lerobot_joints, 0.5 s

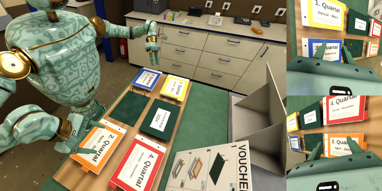R joints 39 67 -18 125 112 -93 64, 461 -277 156, 39 42 -82, 19 -91 -38, 77. L joints 38 65 -15 124 112 -96 67, 464 282 159, 40 -41 -82, -16 -91 38, 50. Torso joints 300. Base. Camera 702 -407 609, -29 63 -72, 90 43 2
{"right_j1.pos": 38.6, "right_j2.pos": 66.6, "right_j3.pos": -17.6, "right_j4.pos": 124.8, "right_j5.pos": 111.6, "right_j6.pos": -93.2, "right_j7.pos": 64.5, "right_grip.pos": 70, "left_j1.pos": 37.6, "left_j2.pos": 64.8, "left_j3.pos": -14.8, "left_j4.pos": 124.4, "left_j5.pos": 111.6, "left_j6.pos": -96.5, "left_j7.pos": 66.7, "left_grip.pos": 45, "t1.pos": 300.3, "forward.pos": 0.0, "left.pos": 0.0, "turn_left.pos": 0.0}

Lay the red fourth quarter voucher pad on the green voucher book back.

{"right_j1.pos": 44.6, "right_j2.pos": 61.1, "right_j3.pos": -21.8, "right_j4.pos": 112.8, "right_j5.pos": 113.9, "right_j6.pos": -97.7, "right_j7.pos": 59.4, "right_grip.pos": 46, "left_j1.pos": 53.7, "left_j2.pos": 46.4, "left_j3.pos": -32.8, "left_j4.pos": 120.0, "left_j5.pos": 103.6, "left_j6.pos": -104.9, "left_j7.pos": 81.8, "left_grip.pos": 45, "t1.pos": 300.3, "forward.pos": 0.0, "left.pos": -0.1, "turn_left.pos": 0.0}
